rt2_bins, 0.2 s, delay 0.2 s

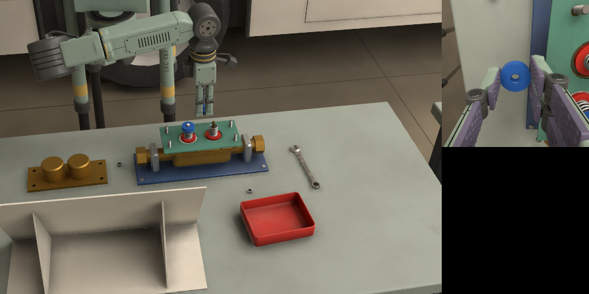R 464 250 124, 1 0 -100, 98 18 1, 30. Base. Camera 1814 242 1130, -76 3 -65, 2 100 3

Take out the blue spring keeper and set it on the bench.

0 124 127 101 128 128 128 208 128 128 128
